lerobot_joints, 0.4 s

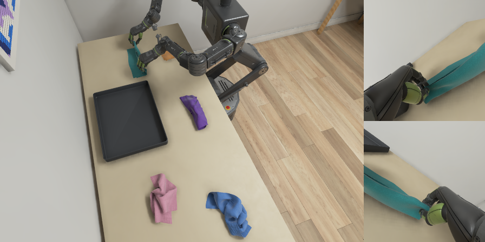R joints 104 47 -116 113 35 -56 92, 566 -173 828, 29 7 -95, 96 -1 29, 0, tips 17 43 122, 20 58 125, 4 57 124, -13 52 122, -27 55 109. L joints 95 29 -103 107 35 -72 94, 567 58 827, 30 -2 -95, -95 -1 -30, 0, tips 17 -44 122, 21 -59 125, 5 -57 125, -12 -54 122, -28 -55 109. Torso joints 264. Base. Camera 675 1098 1835, -18 -49 -85, -94 33 0
{"right_j1.pos": 104.3, "right_j2.pos": 47.4, "right_j3.pos": -115.5, "right_j4.pos": 113.2, "right_j5.pos": 34.9, "right_j6.pos": -55.6, "right_j7.pos": 92.0, "right_grip.pos": 0, "right_thumb_x.pos": 16.7, "right_thumb_y.pos": 43.0, "right_thumb_z.pos": 122.3, "right_index_x.pos": 20.5, "right_index_y.pos": 58.5, "right_index_z.pos": 125.3, "right_middle_x.pos": 4.1, "right_middle_y.pos": 57.1, "right_middle_z.pos": 124.4, "right_ring_x.pos": -12.7, "right_ring_y.pos": 52.4, "right_ring_z.pos": 121.9, "right_little_x.pos": -27.1, "right_little_y.pos": 55.1, "right_little_z.pos": 109.1, "left_j1.pos": 94.8, "left_j2.pos": 28.5, "left_j3.pos": -103.3, "left_j4.pos": 106.9, "left_j5.pos": 34.8, "left_j6.pos": -72.4, "left_j7.pos": 93.8, "left_grip.pos": 0, "left_thumb_x.pos": 16.7, "left_thumb_y.pos": -44.1, "left_thumb_z.pos": 121.6, "left_index_x.pos": 21.0, "left_index_y.pos": -58.9, "left_index_z.pos": 125.3, "left_middle_x.pos": 4.5, "left_middle_y.pos": -57.2, "left_middle_z.pos": 124.6, "left_ring_x.pos": -12.1, "left_ring_y.pos": -53.6, "left_ring_z.pos": 121.9, "left_little_x.pos": -27.8, "left_little_y.pos": -55.5, "left_little_z.pos": 109.0, "t1.pos": 264.1, "forward.pos": 0.0, "left.pos": 0.0, "turn_left.pos": 0.0}

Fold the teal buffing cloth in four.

{"right_j1.pos": 100.0, "right_j2.pos": 49.5, "right_j3.pos": -115.5, "right_j4.pos": 118.5, "right_j5.pos": 24.4, "right_j6.pos": -59.2, "right_j7.pos": 97.9, "right_grip.pos": 0, "right_thumb_x.pos": 17.1, "right_thumb_y.pos": 54.9, "right_thumb_z.pos": 116.9, "right_index_x.pos": 20.8, "right_index_y.pos": 47.3, "right_index_z.pos": 121.3, "right_middle_x.pos": 4.7, "right_middle_y.pos": 53.7, "right_middle_z.pos": 123.3, "right_ring_x.pos": -12.7, "right_ring_y.pos": 52.4, "right_ring_z.pos": 121.9, "right_little_x.pos": -27.1, "right_little_y.pos": 55.0, "right_little_z.pos": 109.1, "left_j1.pos": 91.7, "left_j2.pos": 29.2, "left_j3.pos": -105.2, "left_j4.pos": 112.3, "left_j5.pos": 25.5, "left_j6.pos": -76.3, "left_j7.pos": 99.7, "left_grip.pos": 0, "left_thumb_x.pos": 17.5, "left_thumb_y.pos": -55.0, "left_thumb_z.pos": 117.3, "left_index_x.pos": 20.8, "left_index_y.pos": -48.3, "left_index_z.pos": 121.1, "left_middle_x.pos": 4.7, "left_middle_y.pos": -52.8, "left_middle_z.pos": 122.7, "left_ring_x.pos": -12.1, "left_ring_y.pos": -54.3, "left_ring_z.pos": 121.9, "left_little_x.pos": -27.8, "left_little_y.pos": -55.4, "left_little_z.pos": 109.0, "t1.pos": 264.1, "forward.pos": -0.2, "left.pos": 0.0, "turn_left.pos": 0.0}
